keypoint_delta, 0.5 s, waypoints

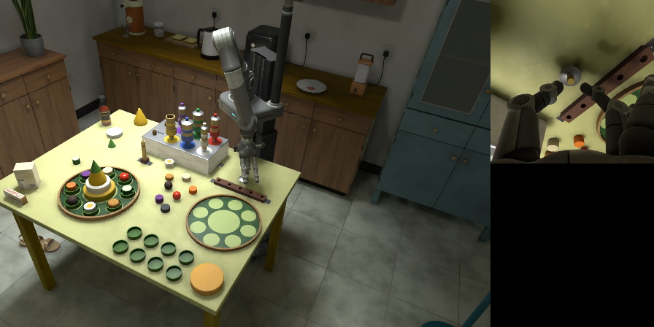R 90 1210 1549, 2 100 -6, 27 -6 -96, 31, tips 0 -29 176, 30 124 157, 0 25 179, -30 122 159. Base. Camera 2133, 5 60 80, 100 -8 0

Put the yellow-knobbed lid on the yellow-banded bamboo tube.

R500529500503499490498500510t500506500i500500500m500493500r500503498 B500500500
